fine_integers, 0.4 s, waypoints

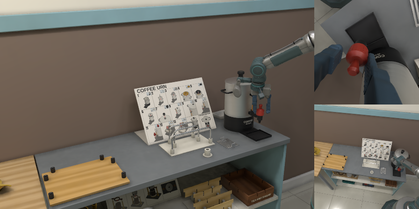R 452 193 967, 19 -18 -97, 69 73 0, 47. Base. Camera -747 1251 1550, 87 -37 -33, -40 -91 -4
45158,19318,96655,10688,26859,-1386,4684,0,0,0

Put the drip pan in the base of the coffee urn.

45060,19631,97896,10777,26835,-1427,5216,4,4,-1
